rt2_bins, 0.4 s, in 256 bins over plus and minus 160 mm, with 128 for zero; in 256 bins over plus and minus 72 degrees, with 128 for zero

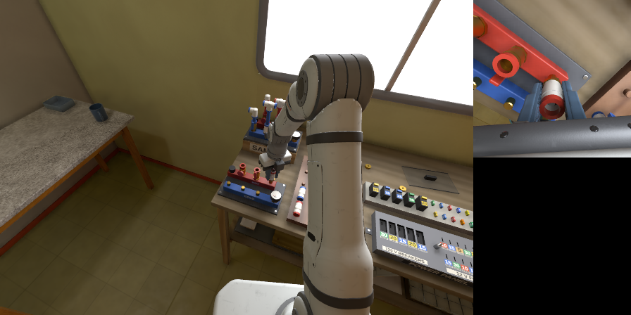R 570 58 63, -1 0 -100, 41 -91 0, 25. Base. Camera 5 156 743, 69 5 -72, 8 -100 0

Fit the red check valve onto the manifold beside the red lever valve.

0 128 128 126 128 128 128 255 128 128 128
